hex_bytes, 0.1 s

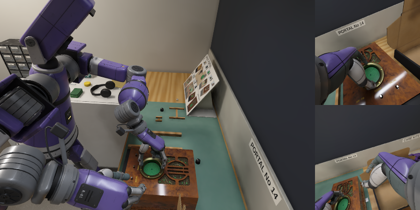R -48 387 235, 39 71 59, 83 0 -56, 17, tips 15 24 125, 15 69 126, 6 44 74, -10 40 66. L -7 581 426, -4 96 -28, -99 0 15, 45, tips 16 -4 125, 15 -85 126, 6 -43 72, -10 -40 64. Base. Camera 1641, 1 58 81, 100 -2 0

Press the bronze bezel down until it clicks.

800800800800800800D168008008008008008008008008008008008007FD801804800800800B247FB82D8007FC7D18018007FF7E98007FF7E9800800800
